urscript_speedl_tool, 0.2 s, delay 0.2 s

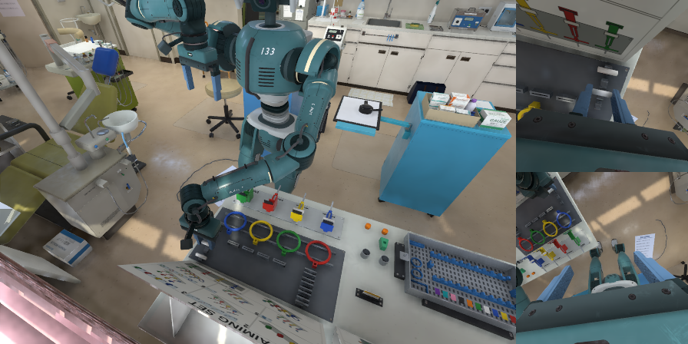R -164 305 680, 0 100 0, -78 0 63, 110. L -164 664 382, 0 100 -1, -92 0 40, 34. Base. Camera 1533, 0 69 73, 100 0 0

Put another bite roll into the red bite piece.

speedl(in_tool([0.000, 0.000, 0.000, 0.00, 0.00, 0.00]), a=5) # right
rq_move(0) # right
speedl(in_tool([-0.161, -0.099, -0.147, 0.00, 0.00, 0.00]), a=5) # left
rq_move(255) # left
set_base([0.000, 0.000, 0.00])
